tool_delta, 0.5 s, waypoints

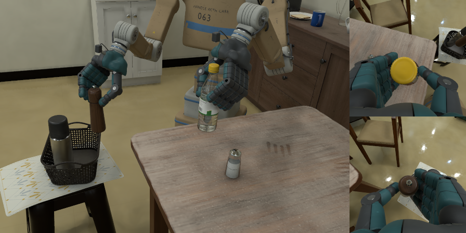R -261 541 1084, -35 74 -58, -87 -3 50, 36, tips 0 -33 180, 43 28 183, 14 28 183, -14 28 183, -43 28 183. L 129 439 924, -43 82 -38, -64 2 77, 51, tips 0 41 179, 43 -36 184, 14 -36 184, -14 -36 184, -43 -36 184. Camera 1369, 2 49 87, 100 -4 0

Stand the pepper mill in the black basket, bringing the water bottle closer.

R465555531484499518485t500524491i500489497m500488497r500488497l500489497 L547559538487502518486t500476494i500510497m500512498r500512498l500510497
